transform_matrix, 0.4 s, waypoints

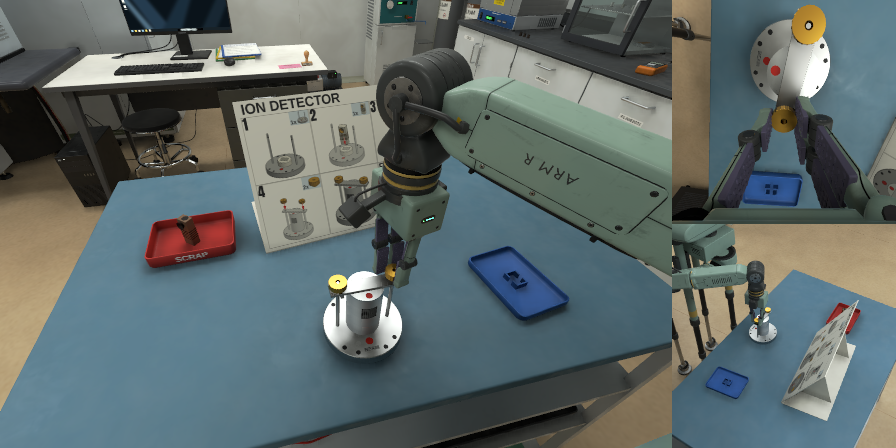R 544 -144 138, 0 0 -100, 96 29 0, 23. Base. Head -9 40. Camera 240 -13 489, 76 -11 -64, -15 -99 0
matrix: -0.293 0.956 -0.001 0.544 0.956 0.293 -0.002 -0.144 -0.002 -0.001 -1.000 0.138; gripper: 0.023
base: 0.000 0.000 0.000
head: -0.151 0.699

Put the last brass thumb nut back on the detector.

matrix: 0.538 0.843 -0.002 0.543 0.843 -0.538 -0.001 -0.144 -0.002 -0.001 -1.000 0.137; gripper: 0.013
head: -0.149 0.699
